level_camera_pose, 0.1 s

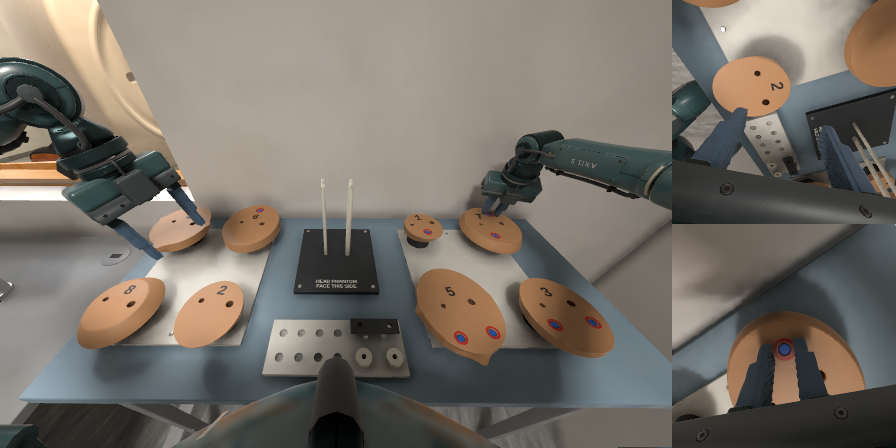R 441 381 511, 9 97 24, 94 0 -34, 20. L -263 251 272, 26 97 0, 49 -13 86, 70. Base. Head 0 40. Camera 458, 0 64 76, 100 0 0
R610595378509597524594500466020 L434563318526597500549487586070 B500500500 E500500

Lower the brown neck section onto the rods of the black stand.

R610593378509597524594500466025 L434563318525597500549487586070
